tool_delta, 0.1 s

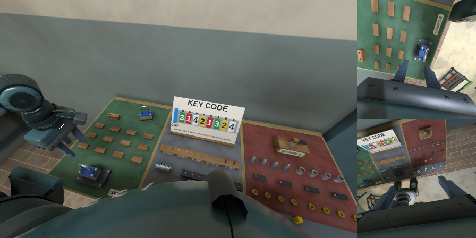R 312 39 159, 0 100 0, 97 0 -24, 110. L -320 386 233, 0 100 1, -25 1 -97, 41. Base. Head 14 48. Camera 1410, 0 74 67, 100 0 0

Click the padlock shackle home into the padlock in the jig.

done
